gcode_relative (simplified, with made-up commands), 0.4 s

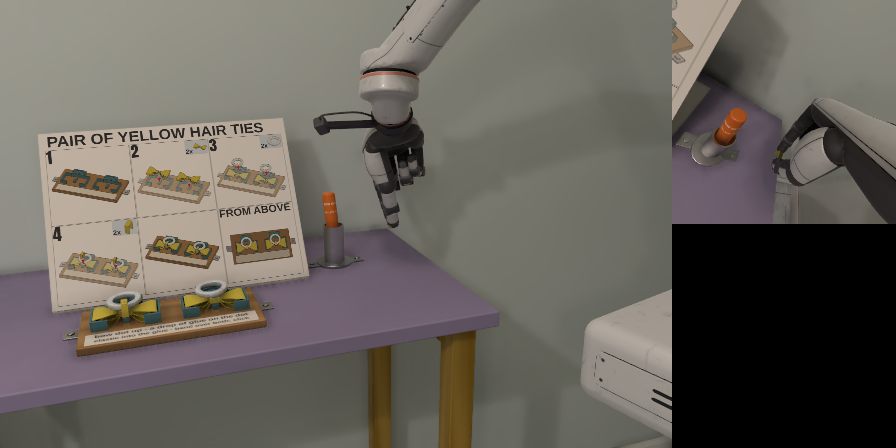R 732 -2 80, -3 -17 -99, 87 -48 5, 2, tips 21 47 176, 23 80 178, 9 62 94, -14 58 84, -30 57 75. Base. Camera -152 652 393, 82 -50 -29, -53 -85 -3

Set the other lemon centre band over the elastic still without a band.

G91 G1 X-43.8 Y70.3 Z35.1 A4.5 B-10.9 C3.7 S0.1
M100 (middle) 0.1 1.2 -3.9
M100 (ring) -1.0 1.9 -3.0
M100 (little) -0.5 0.9 -2.4
